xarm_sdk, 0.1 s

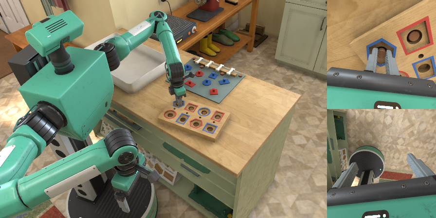R 523 -335 1133, 0 0 -100, 0 -100 0, 110. L 385 350 862, 0 0 -100, 69 -73 0, 18. Base. Camera 850 -691 1882, -35 65 -68, 92 39 -10
right.set_servo_cartesian([523.5, -334.9, 1133.2, 179.9, 0.1, 0.0])
right.set_gripper_position(850)
left.set_servo_cartesian([385.4, 350.3, 862.3, -179.8, 0.1, 43.3])
left.set_gripper_position(136)
base.move(0.0, 0.0, 0.0)

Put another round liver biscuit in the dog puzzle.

right.set_servo_cartesian([523.4, -335.1, 1133.1, 179.9, 0.0, 0.0])
left.set_servo_cartesian([385.3, 350.8, 859.5, -179.8, 0.2, 43.3])
left.set_gripper_position(167)
base.move(0.2, 0.2, 0.0)
